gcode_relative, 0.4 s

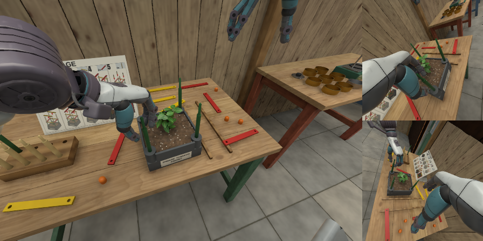R 524 -481 393, 0 -1 -100, 71 71 -1, 119, tips 21 -14 152, 30 130 154, 6 130 154. L 535 -97 210, 0 -7 -100, -55 83 -6, 36, tips 21 -30 153, 33 -86 154, 9 -86 154. Base. Head -32 43. Camera 248 -44 494, 62 -39 -68, -53 -85 0

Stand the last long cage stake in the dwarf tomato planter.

T2 G91 G1 X13.6 Y17.6 Z78.5 A0.0 B0.1 C0.7 S35.8
